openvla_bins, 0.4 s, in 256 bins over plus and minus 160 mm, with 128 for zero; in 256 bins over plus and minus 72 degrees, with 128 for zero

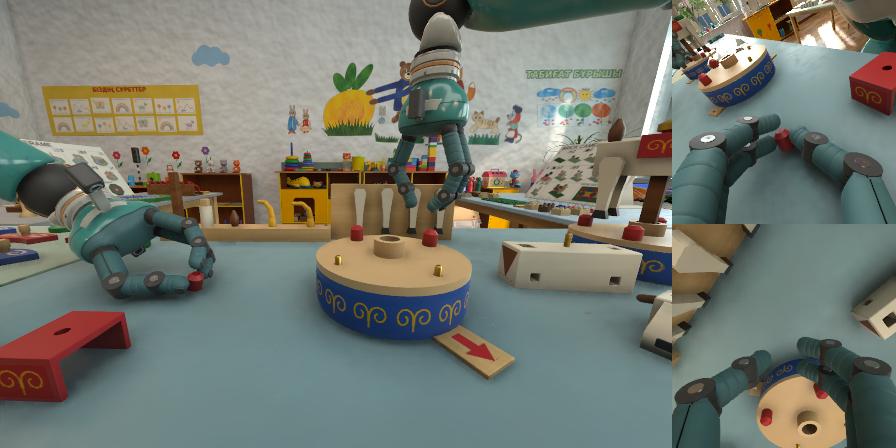R 126 -36 340, 0 98 21, 68 15 -71, 22, tips 0 -20 145, 12 20 146, -12 19 146. L -162 52 259, 88 41 -26, -47 58 -66, 9, tips 0 13 145, 12 -11 146, -12 -14 146. Base. Head 6 12. Camera 128, 0 -98 -21

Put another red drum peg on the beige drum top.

128 128 128 128 128 128 44 128 128 128 128 128 128 128 128 128 128 130 128 128 128 128 8 128 128 128 128 128 128 128 128 128 128 128 128 128 128
